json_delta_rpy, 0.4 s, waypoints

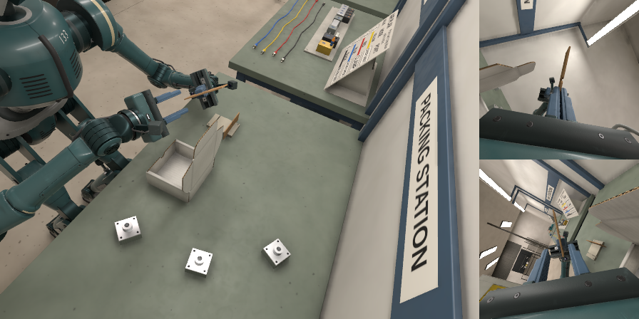R 487 48 249, 26 96 -9, 62 -24 -75, 36. L 498 134 228, 28 -82 50, -62 24 75, 2. Base. Camera 803 -440 747, -16 62 -76, 89 43 16

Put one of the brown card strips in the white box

{"right": {"position": {"x": 7.3, "y": 38.9, "z": -9.9}, "rotation": {"roll": 0.6, "pitch": 0.3, "yaw": 0.1}, "grip": 0.21}, "left": {"position": {"x": 0.6, "y": 0.7, "z": -0.9}, "rotation": {"roll": 0.3, "pitch": -0.2, "yaw": 0.0}, "grip": 0.00}, "base": {"forward": -0.1, "left": -0.2, "turn_left": 0.0}}
